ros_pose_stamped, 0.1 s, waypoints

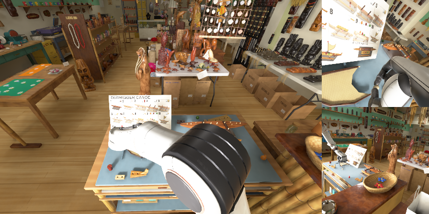R 396 425 70, 1 -1 -100, 87 -50 1, 0, tips 24 51 154, 26 81 156, 9 64 89, -14 60 79, -31 60 72. Base. Camera 20 192 757, 72 30 -62, 38 -92 0
pose: {position: {x: 0.3961, y: 0.4254, z: 0.0700}, orientation: {x: 0.865, y: 0.502, z: 0.001, w: 0.006}}
gripper: {position: 0.0000}
thumb: {thumb_x: 0.0244, thumb_y: 0.0513, thumb_z: 0.1542}
index: {index_x: 0.0258, index_y: 0.0813, index_z: 0.1558}
middle: {middle_x: 0.0092, middle_y: 0.0635, middle_z: 0.0893}
ring: {ring_x: -0.0140, ring_y: 0.0605, ring_z: 0.0795}
little: {little_x: -0.0311, little_y: 0.0597, little_z: 0.0720}
base: {forward: 0.0000, left: 0.0000, turn_left: 0.000}

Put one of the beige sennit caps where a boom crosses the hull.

pose: {position: {x: 0.4216, y: 0.4065, z: 0.0740}, orientation: {x: 0.851, y: 0.525, z: 0.000, w: 0.000}}
gripper: {position: 0.0006}
thumb: {thumb_x: 0.0253, thumb_y: 0.0576, thumb_z: 0.1516}
index: {index_x: 0.0266, index_y: 0.0743, index_z: 0.1524}
middle: {middle_x: 0.0092, middle_y: 0.0630, middle_z: 0.0896}
ring: {ring_x: -0.0144, ring_y: 0.0595, ring_z: 0.0798}
little: {little_x: -0.0302, little_y: 0.0590, little_z: 0.0722}
base: {forward: -0.0002, left: -0.0001, turn_left: 0.000}
